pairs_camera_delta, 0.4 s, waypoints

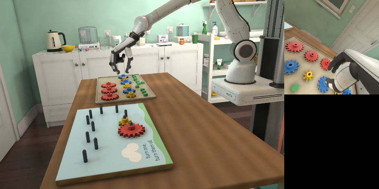R -116 -142 1263, 4 96 29, -100 6 -6, 31, tips 21 40 177, 34 92 178, 9 93 178, -14 57 94, -30 55 85. Base. Camera 348, -5 -95 -31

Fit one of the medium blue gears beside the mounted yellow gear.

position x=-14 y=-32 z=+154 rotation rx=+1.4 ry=+9.1 rz=+2.4 thumb thumb_x=+0 thumb_y=-1 thumb_z=+0 middle middle_x=+0 middle_y=+0 middle_z=+0 ring ring_x=+0 ring_y=+0 ring_z=+0 little little_x=+0 little_y=+0 little_z=+0
